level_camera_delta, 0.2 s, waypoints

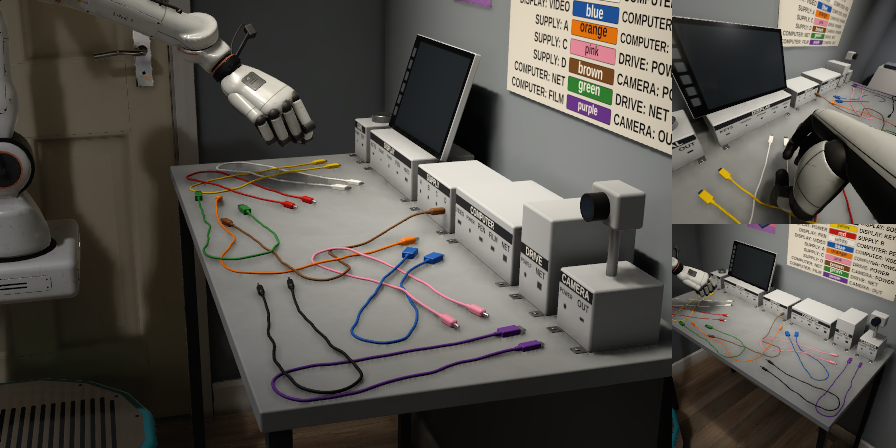R -89 446 1926, 34 89 31, 69 -1 -72, 8, tips 24 45 155, 25 88 157, 9 61 105, -14 57 94, -31 55 84. Base. Camera 1327, 0 31 95, 100 1 0

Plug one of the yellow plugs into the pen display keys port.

R523509543505516494500t500500500i500500500m500500500r500501499l500500500 B500500500
